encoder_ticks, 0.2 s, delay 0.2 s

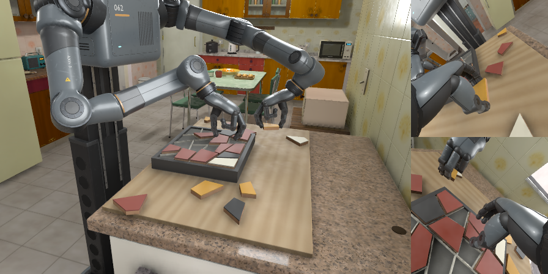R joints 20 25 -57 118 2 -80 50, 466 18 94, 2 -1 -100, 95 31 2, 48, tips 17 14 124, 27 79 125, 6 78 125, -13 40 67. L joints 63 46 -70 68 112 -99 -124, 541 222 83, -2 0 -100, 92 39 -1, 52, tips 17 -12 123, 27 -80 125, 6 -79 124, -13 -41 58. Torso joints 882. Base. Camera 846 -752 414, -47 80 -36, 86 51 2
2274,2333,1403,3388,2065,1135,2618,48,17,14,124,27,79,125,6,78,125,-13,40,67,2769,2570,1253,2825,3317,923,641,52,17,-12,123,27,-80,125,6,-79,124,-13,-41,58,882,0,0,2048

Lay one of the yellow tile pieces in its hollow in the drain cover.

2305,2454,1524,3350,2276,1271,2448,40,17,18,123,26,76,124,6,76,125,-13,40,67,2772,2556,1264,2906,3329,922,703,37,18,-26,122,26,-74,124,6,-73,123,-13,-42,57,882,0,0,2048
